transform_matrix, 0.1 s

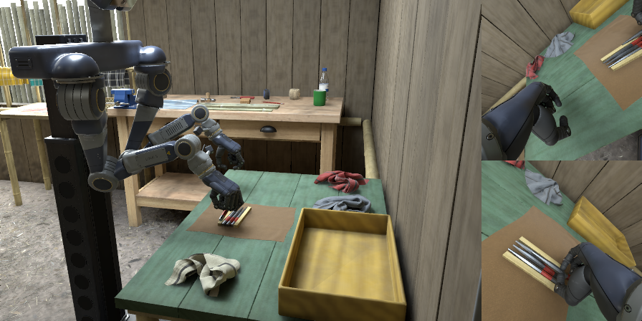R 421 -41 42, -1 1 -100, 100 -3 -1, 1, tips 17 34 106, 19 57 108, 6 45 64, -10 42 57, -22 41 52. L 347 241 77, 0 1 -100, -100 0 0, 11, tips 17 -29 107, 17 -65 108, 6 -44 74, -10 -40 66, -21 -39 59. Base. Camera 776 -1149 580, -26 92 -30, 97 26 -2
right matrix: 0.028 1.000 -0.011 0.421 1.000 -0.028 0.006 -0.041 0.005 -0.011 -1.000 0.042; gripper: 0.001; thumb: 0.017 0.034 0.106; index: 0.019 0.057 0.108; middle: 0.006 0.045 0.064; ring: -0.010 0.042 0.057; little: -0.022 0.041 0.052
left matrix: 0.000 -1.000 -0.002 0.347 -1.000 0.000 0.006 0.241 -0.006 0.002 -1.000 0.077; gripper: 0.011; thumb: 0.017 -0.029 0.107; index: 0.017 -0.065 0.108; middle: 0.006 -0.044 0.074; ring: -0.010 -0.040 0.066; little: -0.021 -0.039 0.059
base: 0.000 0.000 0.000

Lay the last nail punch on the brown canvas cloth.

right matrix: 0.089 0.996 -0.004 0.423 0.996 -0.089 0.002 -0.021 0.001 -0.004 -1.000 0.039; thumb: 0.018 0.038 0.104; index: 0.019 0.053 0.106; middle: 0.007 0.045 0.064; ring: -0.010 0.041 0.058; little: -0.021 0.040 0.052
left matrix: 0.000 -1.000 -0.002 0.347 -1.000 0.000 0.005 0.241 -0.005 0.002 -1.000 0.077; thumb: 0.017 -0.028 0.106; index: 0.018 -0.066 0.107
